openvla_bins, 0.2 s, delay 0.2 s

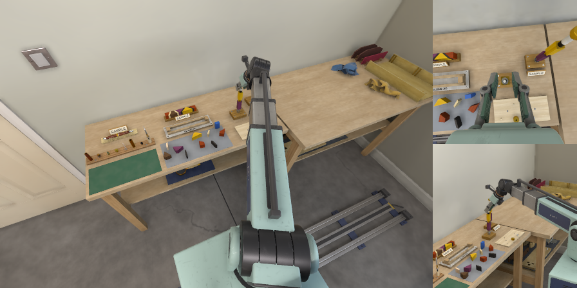R 130 -298 1023, -19 6 98, 94 -26 20, 28. Camera 838, 0 -61 -80

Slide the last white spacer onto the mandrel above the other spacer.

131 135 123 128 128 128 74
